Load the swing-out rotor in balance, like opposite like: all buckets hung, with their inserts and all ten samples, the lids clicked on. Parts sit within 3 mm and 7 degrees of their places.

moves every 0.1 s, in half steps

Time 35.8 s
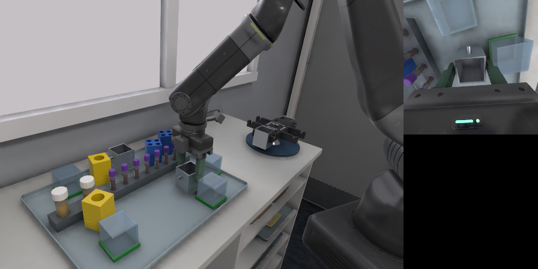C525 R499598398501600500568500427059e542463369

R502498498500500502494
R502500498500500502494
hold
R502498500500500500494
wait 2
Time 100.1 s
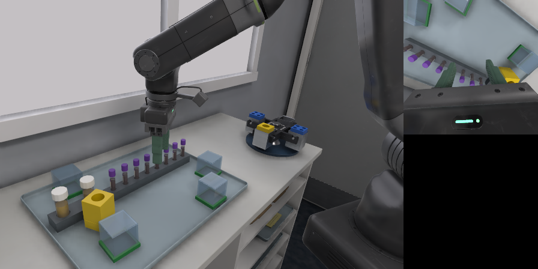C525 R479577385500600501488501401060e546458360

R421508427498524500500
R421508427498522502500
R421510427500518502500
R426512432500512502500
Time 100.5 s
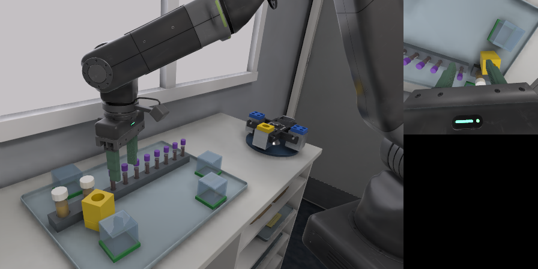C525 R461580369500600500473501404060e536466352

R435512439500510502500
R453510456
R472508470500504500500
R488504486
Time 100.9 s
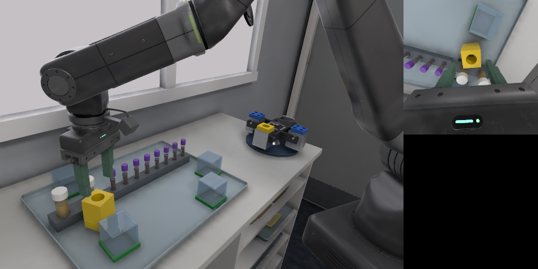C525 R451582360501600501468501405060e529473347

hold
hold
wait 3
R502500502
R504498503
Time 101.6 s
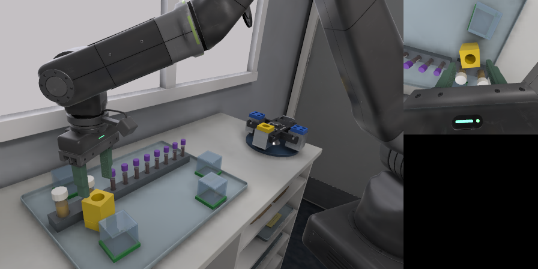C525 R451582360500600500468501405060e528473347

R504498503
hold
hold
R502512500
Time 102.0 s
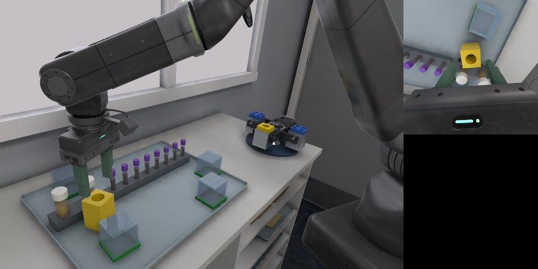C525 R451582360500600500468500405060e528473347

R500526500
R500534500
R502530500
R504526501
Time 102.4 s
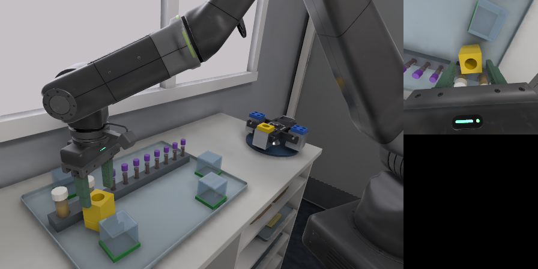C525 R451589360500600500468501405060e526476347

R502518500
R502512500
R502506500
hold
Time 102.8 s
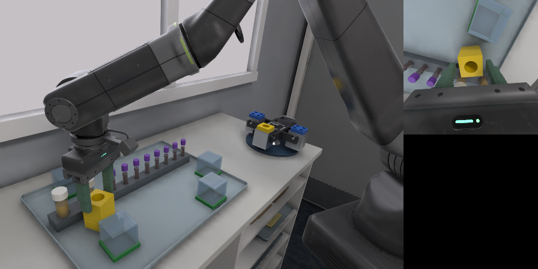C525 R451592361500600500468501405060e524478347

R502500500
R502500498500500502460
R502500498500500500460
R502498500500500500460
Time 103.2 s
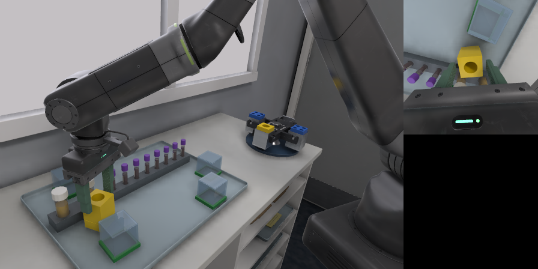C525 R451592360500600500468500405060e524478347

hold
R502498500500500500460
R502498500500500500490
R502498500500500500490
R502498500500500500490
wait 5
R502484500
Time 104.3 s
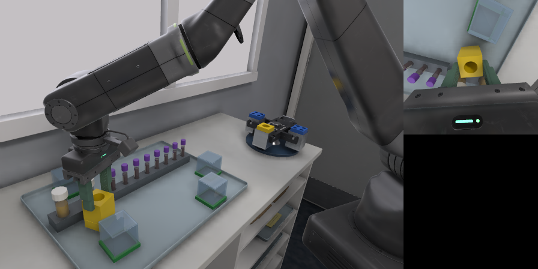C525 R451592360500600500468500405045e524478347

R502466500
R502440500
R502424500
R504424501
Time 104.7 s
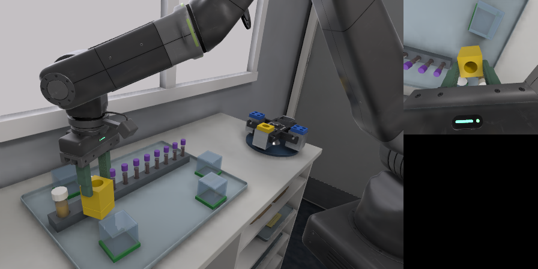C525 R451581361500600500468500405045e529473347

R509434505
R525450522
R543464540
R561474558
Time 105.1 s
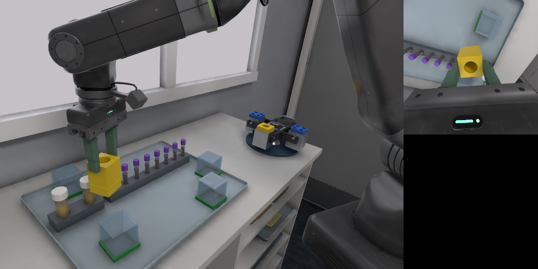C525 R456570365500600500468500405045e536466350

R574478568500502500500
R579480573500504500500
R579482573500504500500
R577486573500504500500
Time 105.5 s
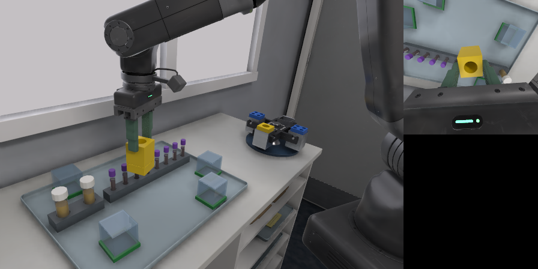C525 R472566380500600500466500406045e547458357

R579486573500506500500
R579488573500506500500
R579488573500506498500
R579490573502508498500
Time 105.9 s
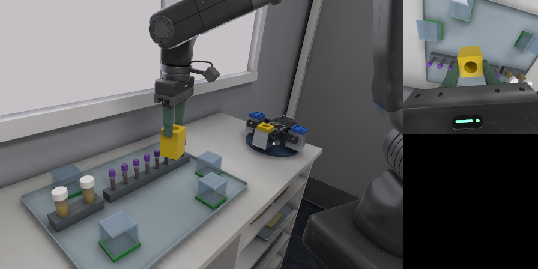C525 R489564396500600499462499407045e558452363

R579490575502508500500
R579490575500508500500
R581492573500508500500
R581494573500510498500
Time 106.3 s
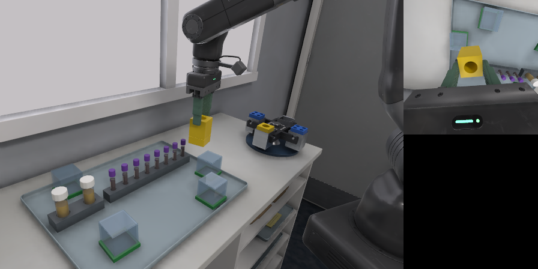C525 R506562413500600500457499410045e567449368

R579494573500510498500
R579494573502510500500
R579494573502510500500
R581494573500510498500
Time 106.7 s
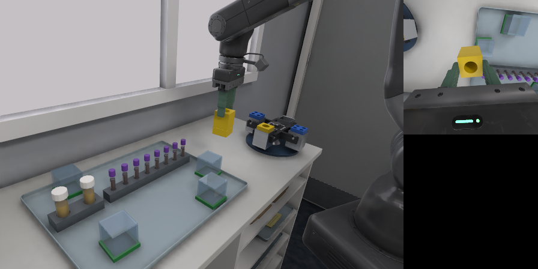C525 R523561429500600500450500413045e574447374

R579496575500510498500
R579496575502510500500
R579498573502510500500
R579498573500510500500
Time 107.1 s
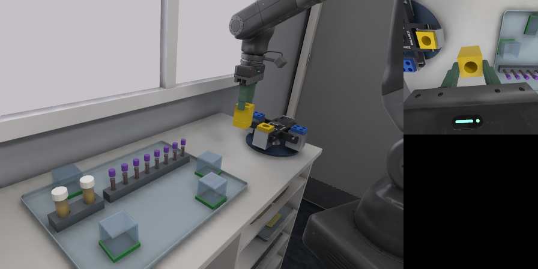C525 R541561445500600500443500418045e579448381

R579498573500508498500
R579498573500508498500
R577500573502508498500
R577502573502508500500
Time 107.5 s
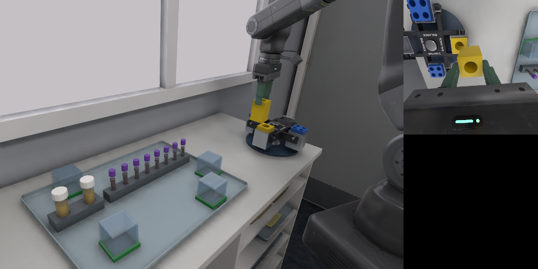C525 R558561461500600500438500421045e583450389

R579504571500506500500
R579504573500504500500
R577504573502504498500
R577506571502504498500
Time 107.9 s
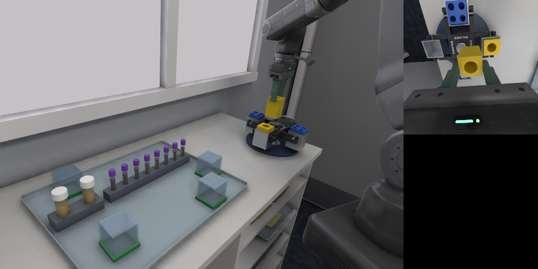C525 R575562477500600500435500424045e587454400

R578510569500504500500
R572514566500504500500
R561514558
R543512540
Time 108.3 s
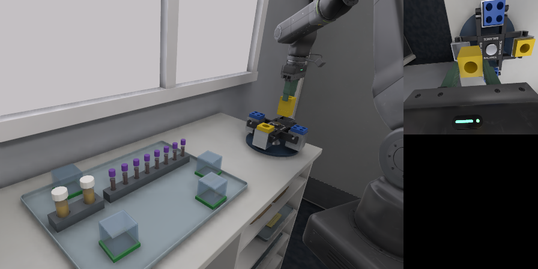C525 R590565492500600499434500425045e592460412

R529510524
R513504510
R504500503
hold
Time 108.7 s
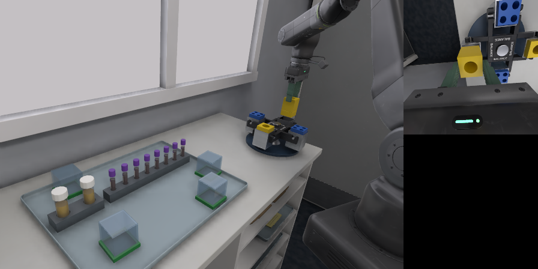C525 R594567496500600500434500425045e594462415

hold
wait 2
R499498496
R497498494
hold
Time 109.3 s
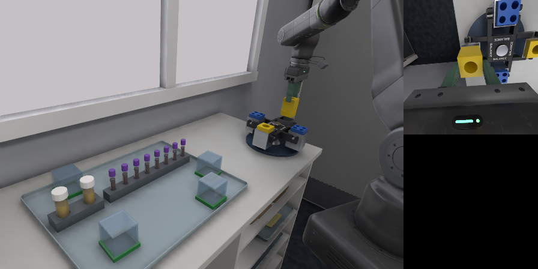C525 R594567495500600500433500425045e593462415

hold
hold
R498506498
R498516498500498500500
R498520498
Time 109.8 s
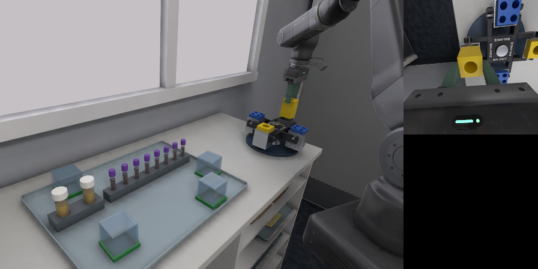C525 R593569495500600500434500425045e593462416

R500522498
R500528498
R500536498
R500548498
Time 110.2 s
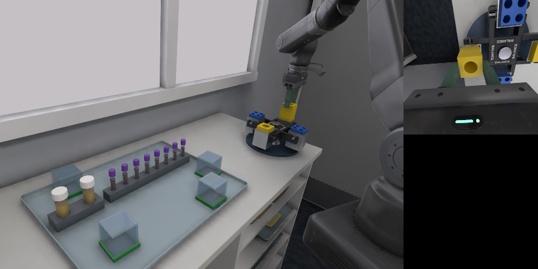C525 R593574495500600500434501425045e593464418

R500558498
R499558496
R501550496
R500536498
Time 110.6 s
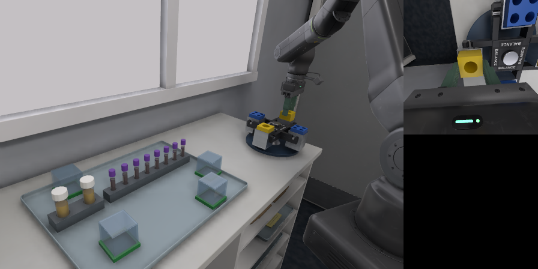C525 R593582495500600500434501425045e592467422

hold
hold
hold
R499522496
R499528496
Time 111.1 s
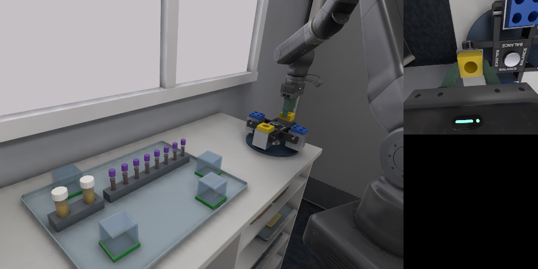C525 R593584495500600500434501425045e592468422

R499532496
R499530496
R499524496
hold
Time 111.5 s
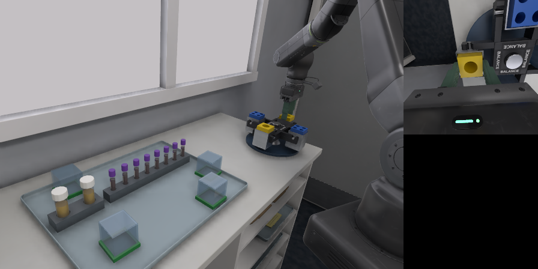C525 R593586495501600501434501425045e592469423

R499512496
R501504496
hold
R501502496
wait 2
R499504496500500500512
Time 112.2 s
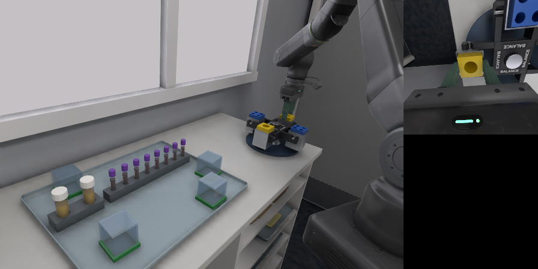C525 R593585495500600500434500425045e592469423

hold
hold
hold
hold
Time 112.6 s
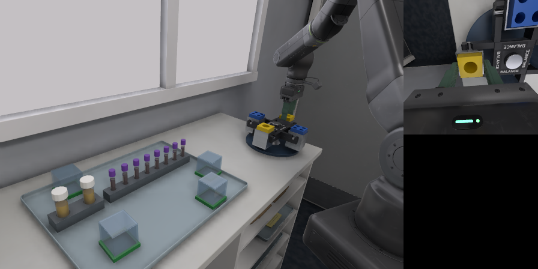C525 R593586495500600500434501425057e592469423

R500500498
hold
hold
hold
R500494498
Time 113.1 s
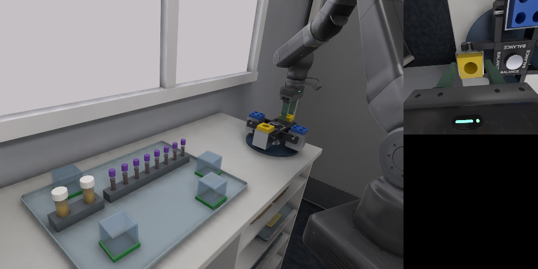C525 R593586495500600500434500425057e592469423

R500492498500500500460
R500494498500500500460
R500498498500500500460
R500498498500500500460
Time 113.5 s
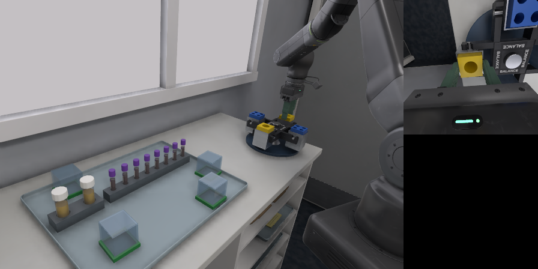C525 R593585495500600500434500425045e592468423

R500500498500500500490
R500500498500500500490
R500500498500500500490
R500508498
R500516498
R500524498
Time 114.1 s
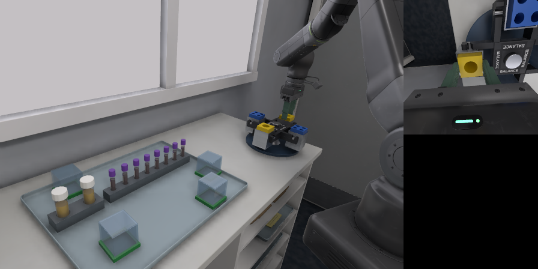C525 R593585495500600500434500425045e592469423

R500530498
hold
hold
R498516498
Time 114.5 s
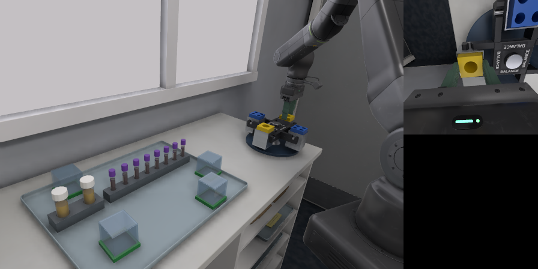C525 R594585495500600500434501425045e592469423

R498504498
R499502496
hold
hold
R500502498500500500512
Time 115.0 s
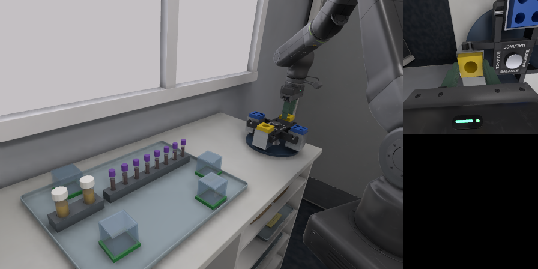C525 R594585495500600500434500425045e592469423

hold
hold
hold
hold
hold
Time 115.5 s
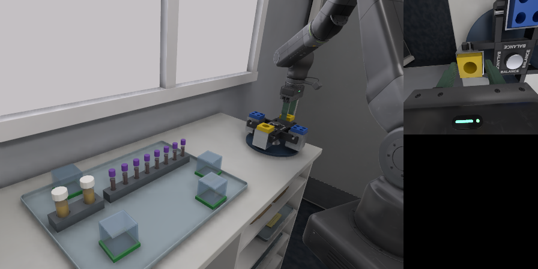C525 R594586495500600500434500425057e592469423

R499484496
R497470496
R485462488500498500500
R469464478500496500467
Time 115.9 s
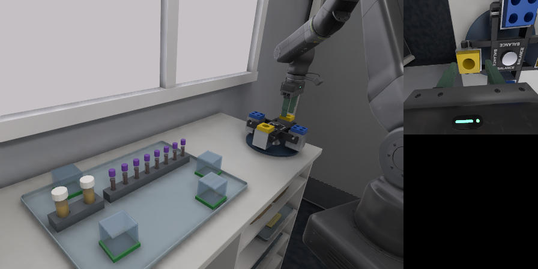C525 R592581494500600500435500424057e592466420

R444470464500494500500
R426476452500492500500
R415482444500490500500
R411486442500486500500
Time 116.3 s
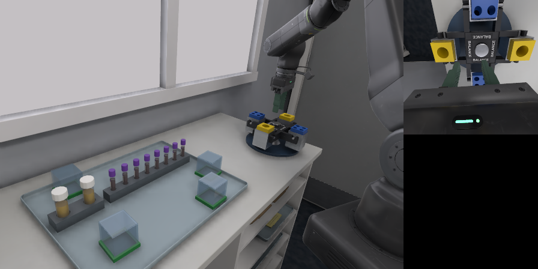C525 R577575485501600500439500421032e586461411

R411490442500482500500
R413494442500480502500
R413496442500478502500
R411496442500474500500
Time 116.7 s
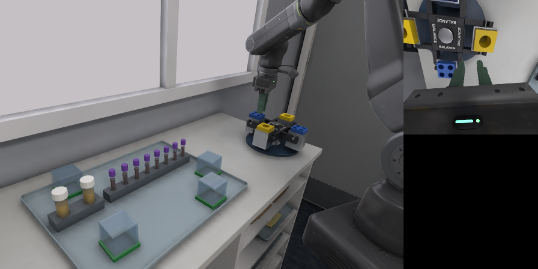C525 R558574473500600501451501413024e578457403

R411498442500472500500
R411498442500472502500
R413500442498472502500
R413502442498472500500
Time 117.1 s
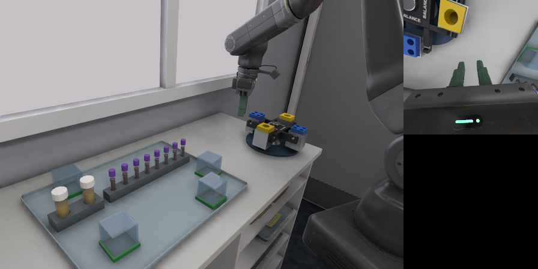C525 R538574460500600500471500404024e570457396

R413504442500474500500
R413502442500474502500
R413504444500476502500
R413506444500478502500
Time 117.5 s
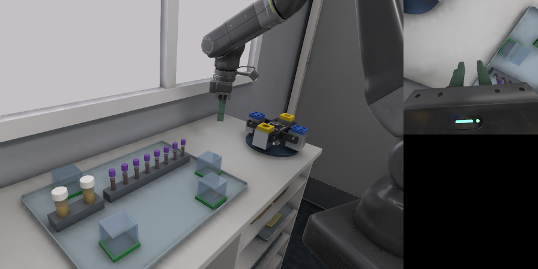C525 R519575448500600500490500400024e561458390

R413510442500482500500
R415510442500486500500
R422510447500488502500
R433512455500490502500
